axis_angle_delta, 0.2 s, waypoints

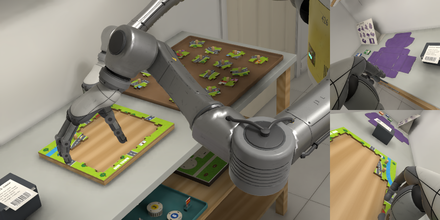R 722 -367 855, 2 1 -100, 76 65 3, 14, tips 16 29 122, 18 72 124, 7 47 80, -11 44 71. L 694 223 1111, -1 0 -100, -97 -26 1, 104, tips 9 10 133, 25 -112 135, 6 -113 135, -11 -113 131. Base. Camera 570 1200 1764, -3 -85 -52, -99 9 -10

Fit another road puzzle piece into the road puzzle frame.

right position: -3.3 -4.3 0.0; rotation: 0.04 0.04 -1.00 1.5; gripper: 1.4; thumb: 0.0 0.0 0.0; middle: 0.0 0.0 0.0; ring: 0.0 0.0 -0.1
left position: 0.0 0.0 0.0; rotation: 0.95 -0.31 0.10 0.1
base: 0.0 0.0 0.0
